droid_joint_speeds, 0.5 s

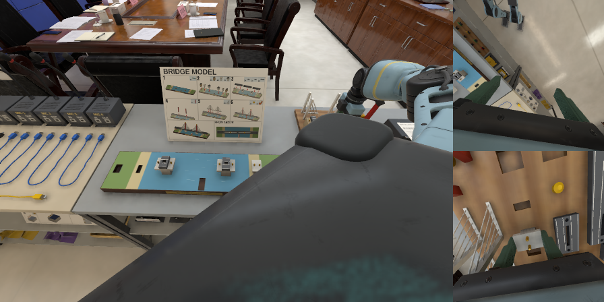R joints 91 82 -111 41 118 -65 -94, 282 -801 859, 0 1 -100, -74 68 0, 49. L joints 127 65 -79 121 -67 109 -119, 358 303 1181, 0 0 -100, 0 100 0, 110. Torso joints 475. Base. Head -38 51. Camera 126 -47 1389, 50 -39 -78, -61 -79 0

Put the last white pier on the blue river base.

[0.17, 0.11, 0.08, 0.17, -0.25, -0.12, 0.13, 0.65, 0.00, 0.00, 0.00, 0.00, 0.00, 0.00, 0.00, 0.00, 0.000, 0.000, 0.000, 0.000, 0.00, 0.00]
